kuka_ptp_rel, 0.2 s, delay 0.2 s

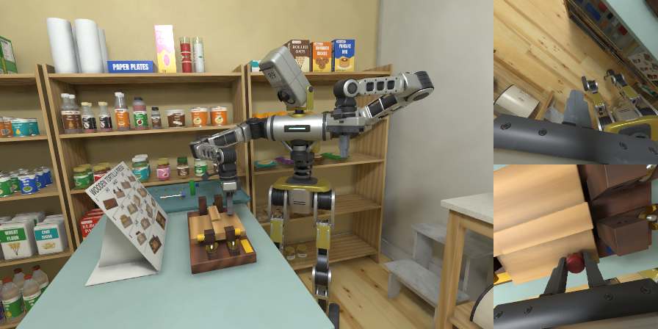R joints 70 45 -77 100 76 -92 -67, 451 -200 79, 0 -1 -100, -86 -51 0, 28. L joints 135 48 -117 112 -60 87 28, 380 200 288, 0 0 -100, -48 -88 0, 0. Torso joints 462. Base. Camera 1285 192 439, -92 -35 -20, -34 94 -4

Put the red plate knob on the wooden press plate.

R: PTP_REL {A1 -1.60, A2 -0.34, A3 2.14, A4 0.03, A5 -1.05, A6 -1.15, A7 22.38}
R: GRIP(0.0)
